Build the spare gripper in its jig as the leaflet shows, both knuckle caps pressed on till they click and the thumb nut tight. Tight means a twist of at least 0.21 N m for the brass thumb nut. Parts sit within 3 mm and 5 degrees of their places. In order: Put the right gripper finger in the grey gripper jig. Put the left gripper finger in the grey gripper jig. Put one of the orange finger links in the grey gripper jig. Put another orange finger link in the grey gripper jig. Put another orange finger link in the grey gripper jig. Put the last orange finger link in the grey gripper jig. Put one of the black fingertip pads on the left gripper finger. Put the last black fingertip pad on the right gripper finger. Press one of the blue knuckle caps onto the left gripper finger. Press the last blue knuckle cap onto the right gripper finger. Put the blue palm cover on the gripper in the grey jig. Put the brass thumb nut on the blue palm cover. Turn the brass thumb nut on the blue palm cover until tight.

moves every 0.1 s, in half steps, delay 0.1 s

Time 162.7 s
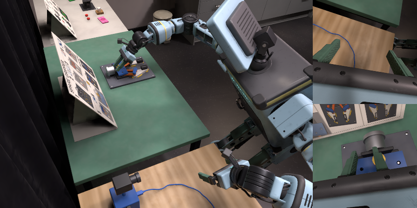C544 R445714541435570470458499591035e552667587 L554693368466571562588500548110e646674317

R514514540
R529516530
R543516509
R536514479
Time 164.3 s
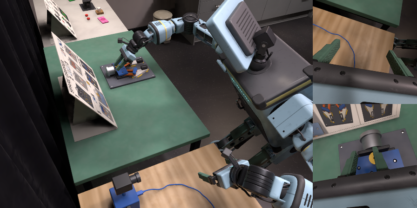C544 R446714543435571473460498592036e553666588 L554693368466571562588500548110e646674317

R496506497504496498500
R496508500502496499500
R497510506
R497512511
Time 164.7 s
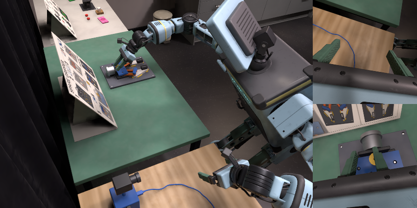C544 R445714543435571473458496591035e552666587 L554693368466571562588500548110e646674317

R496514514
R499516514
R502518517
R507520517
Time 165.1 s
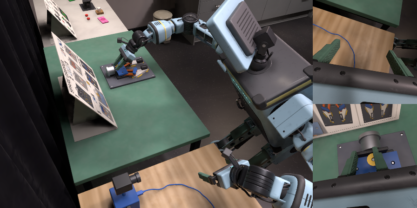C544 R445714544434570472458496590035e553666587 L555693368466571562588500548110e646674317

R509520518
R510520510
R510520506
R514520506
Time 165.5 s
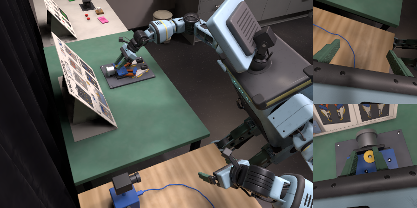C544 R446714546434570472458496591036e554667589 L554693368466571562588500548110e646674317

R516520505
R515520503
R511520499
R509520495
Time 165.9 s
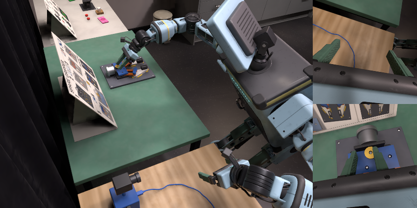C544 R449714546434570473458495591036e556667590 L555693368466571562588500548110e646674317

R511520492
R510520490
R505520488
R502520487
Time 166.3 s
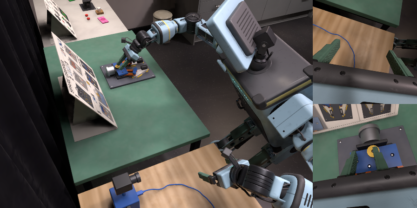C544 R450714545433570473458495591036e557667591 L555693368466571562588500548110e646674317

R500520487
R498520488
R493520490
R489520492
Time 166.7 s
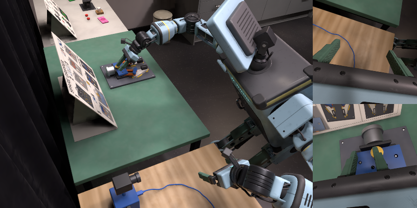C544 R449714542434570473458495591036e556667590 L555693368466571562588500548110e646674317

R490520494
R489520497
R489520501
R487520505
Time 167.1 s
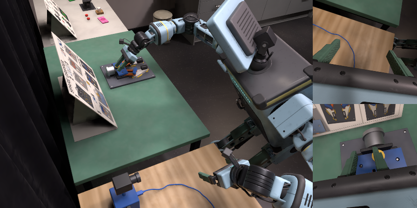C544 R447714541434570473458496591036e554667588 L555693368466571562588500548110e646674317

R488520507
R491520509
R493520513
R495520516
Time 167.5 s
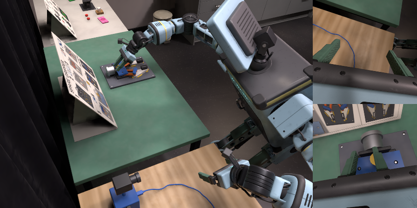C544 R445714542434570473458496591035e553667587 L555693368466571562588500548110e646674317

R498520517
R500520518
R506520515
R508520516
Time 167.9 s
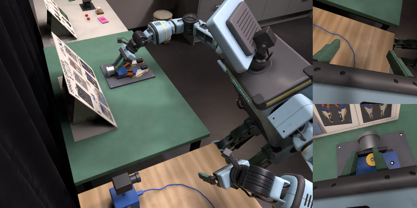C544 R445715544434570472458496591035e553667588 L555693368466571562588500548110e646674317

R510520515
R513520511
R515520508
R514520506
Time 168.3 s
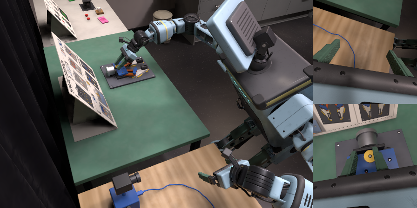C544 R447715546434570472458496591036e555668589 L554693368466571562588500548110e646674317

R515520503502500495500
R513520500
R510520497
R510520493
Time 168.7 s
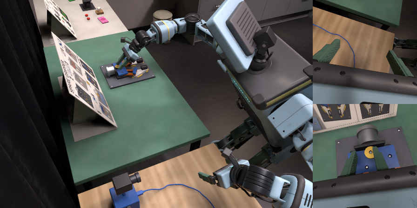C544 R449715546434570473458495590036e557668591 L554693368466571562588500548110e646674317

R510520490
R508520489
R502520487e493494495
R500520487e489494492
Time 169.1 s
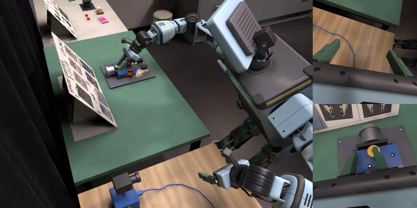C544 R450715544433570473458495591036e557668591 L555693368466571562588500548110e646674317

R498520488e489498492
R494520489e488502490
R491520491e487502489
R490520494e487500489
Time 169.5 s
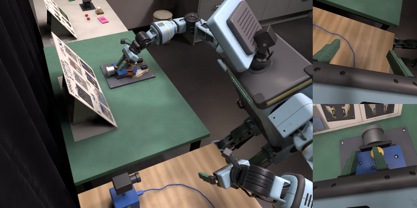C544 R449715542434570473458495591036e555667590 L555693368466571562588500548110e646673317

R488520495
R488518499
R488520504
R488520507
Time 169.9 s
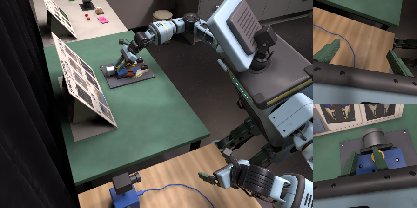C544 R447715542434570473458495591035e553666588 L555693368466571562588500548110e646673317

R489520508
R492520511
R496520514
R495520516
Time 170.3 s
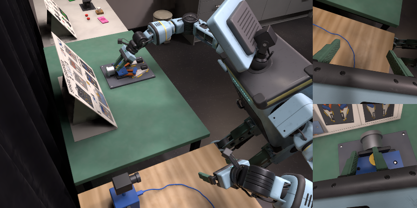C544 R445715543434570473457495590035e552666587 L555693368466571562588500548110e646673317

R499520519
R505520518
R508520516
R510520515
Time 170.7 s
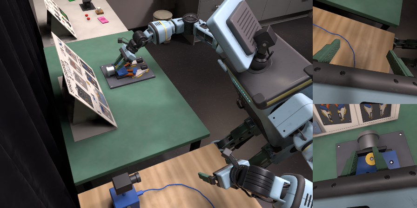C544 R445715545434570472457495590035e553667588 L554693368466571562588500548110e646673317

R511520512
R512520510
R514520506
R516518505
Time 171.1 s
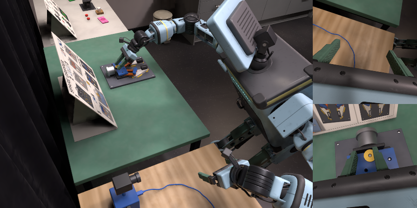C544 R447715546434570473457495590036e555667589 L554693368466571562588500548110e646673317

R514518501
R510520497
R510520493
R511518492
